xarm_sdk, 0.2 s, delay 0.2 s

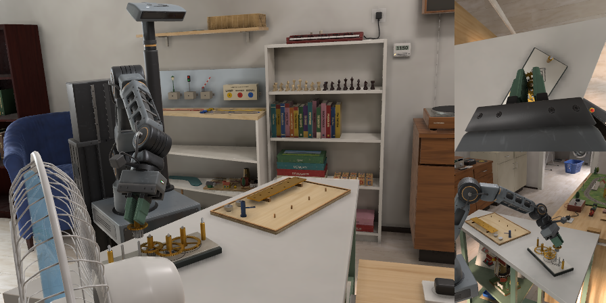R 575 -200 136, 40 -49 -78, -78 -63 0, 13. Base. Camera 1493 -548 512, -81 53 -24, 56 83 -5
arm.set_servo_cartesian([575.2, -199.9, 136.0, 179.8, -39.1, -50.7])
arm.set_gripper_position(118)
base.move(0.0, 0.0, 0.0)

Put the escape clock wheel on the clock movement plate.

arm.set_servo_cartesian([573.9, -200.5, 127.5, 179.9, -39.1, -50.7])
arm.set_gripper_position(1)
